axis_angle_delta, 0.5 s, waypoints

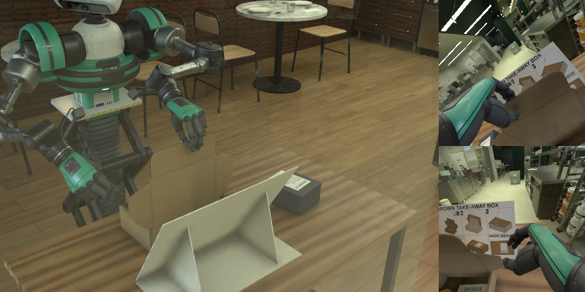R 635 -293 239, 18 64 -75, 96 -26 1, 28, tips 15 26 125, 23 69 125, 6 68 125, -10 40 66, -21 39 60. L 637 -54 289, 34 0 -94, -94 -1 -34, 19, tips 15 -31 124, 23 -64 125, 6 -65 125, -10 -40 66, -21 -39 60. Base. Camera 1618 -772 888, -69 57 -44, 64 77 0

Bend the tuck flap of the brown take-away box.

right position: 0.0 0.0 0.0; gripper: 2.8; thumb: 0.0 0.0 0.0; index: 0.0 -0.1 0.0; middle: 0.0 0.0 0.0; ring: 0.1 0.0 -0.1; little: 0.0 0.0 0.0
left position: 0.0 0.0 -0.1; gripper: 1.2; thumb: 0.0 -0.2 0.0; index: 0.1 0.4 0.0; middle: 0.0 0.5 0.0; ring: 0.0 -0.1 0.0; little: 0.0 -0.1 0.0
base: 0.0 0.0 0.0
